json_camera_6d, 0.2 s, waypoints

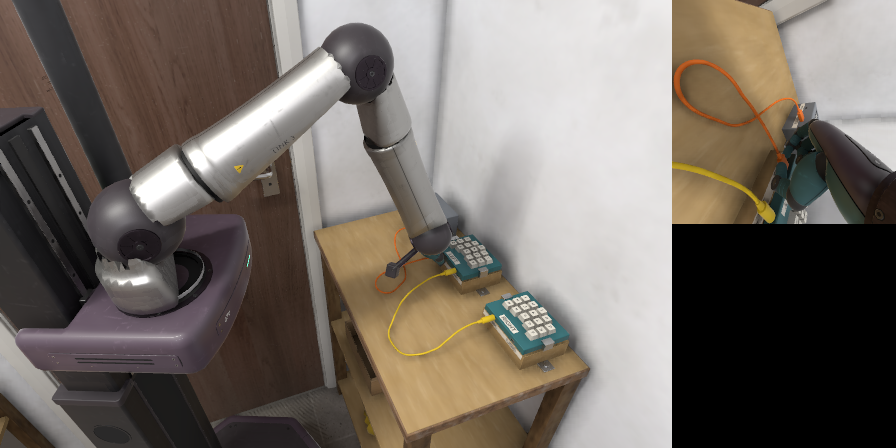R 238 76 981, 57 52 64, -37 -53 76, 2, tips 20 34 106, 18 58 108, 6 45 63, -10 43 56, -23 42 51. Base. Camera 1508, -7 -80 -60
{"arm": {"position": [0.238, 0.076, 0.981], "rotation": [-0.733, 0.672, 0.110, -0.372, -0.531, 0.761], "gripper": 0.002, "thumb": [0.020, 0.034, 0.106], "index": [0.018, 0.058, 0.108], "middle": [0.006, 0.045, 0.063], "ring": [-0.010, 0.043, 0.056], "little": [-0.023, 0.042, 0.051]}, "base": [0.000, 0.000, 0.000]}

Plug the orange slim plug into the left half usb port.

{"arm": {"position": [0.245, 0.075, 0.982], "rotation": [-0.733, 0.669, 0.121, -0.366, -0.539, 0.759], "gripper": 0.000, "thumb": [0.020, 0.055, 0.094], "index": [0.023, 0.038, 0.094], "middle": [0.006, 0.046, 0.063], "ring": [-0.011, 0.042, 0.056], "little": [-0.022, 0.042, 0.051]}, "base": [0.000, 0.000, 0.000]}
